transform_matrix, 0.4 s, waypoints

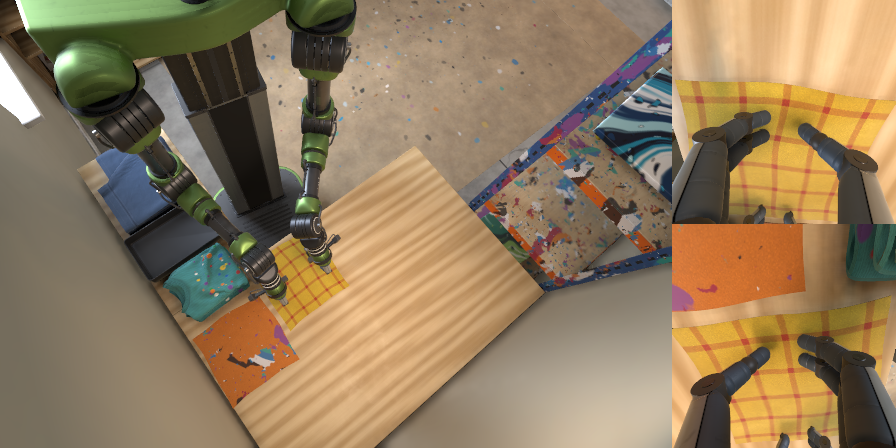R 448 -101 27, -1 2 -100, -99 -14 0, 30, tips 0 -24 146, 12 23 147, -12 23 147. L 415 65 27, 0 0 -100, 98 19 0, 30, tips 0 24 145, 12 -23 146, -12 -23 146. Base. Camera 661 -98 1399, -24 19 -95, 44 90 7
right matrix: 0.138 -0.990 -0.006 0.448 -0.990 -0.138 0.018 -0.101 -0.018 0.004 -1.000 0.027; gripper: 0.030; thumb: 0.000 -0.024 0.146; index: 0.012 0.023 0.147; middle: -0.012 0.023 0.147
left matrix: -0.192 0.981 -0.003 0.415 0.981 0.192 0.004 0.065 0.004 -0.002 -1.000 0.027; gripper: 0.030; thumb: 0.000 0.024 0.145; index: 0.012 -0.023 0.146; middle: -0.012 -0.023 0.146
base: 0.000 0.000 0.000

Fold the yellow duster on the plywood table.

right matrix: 0.138 -0.990 -0.007 0.447 -0.990 -0.138 0.017 -0.101 -0.018 0.004 -1.000 0.016
left matrix: -0.192 0.981 -0.003 0.416 0.981 0.192 0.004 0.065 0.004 -0.002 -1.000 0.016; thumb: 0.000 0.025 0.145; index: 0.012 -0.023 0.147
